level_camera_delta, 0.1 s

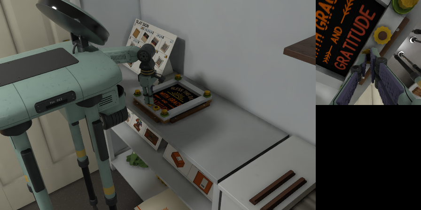R -76 785 1246, 1 100 1, -41 1 -91, 7. Base. Camera 848, -3 55 84, 100 5 0

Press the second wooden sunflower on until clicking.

R502492509499502501535
